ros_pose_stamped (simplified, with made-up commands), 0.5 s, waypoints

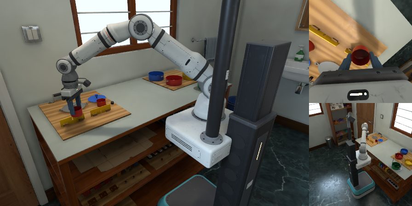R 461 521 102, 1 0 -100, -71 70 -1, 54. Base. Camera -453 713 541, 72 -54 -43, -60 -80 -1
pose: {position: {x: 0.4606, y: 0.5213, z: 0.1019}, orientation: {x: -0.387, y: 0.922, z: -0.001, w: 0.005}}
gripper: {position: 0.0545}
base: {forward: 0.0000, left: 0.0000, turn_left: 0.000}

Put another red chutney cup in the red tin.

pose: {position: {x: 0.4935, y: 0.3179, z: 0.1174}, orientation: {x: -0.362, y: 0.932, z: -0.001, w: 0.000}}
gripper: {position: 0.0446}
base: {forward: 0.0001, left: 0.0000, turn_left: 0.000}
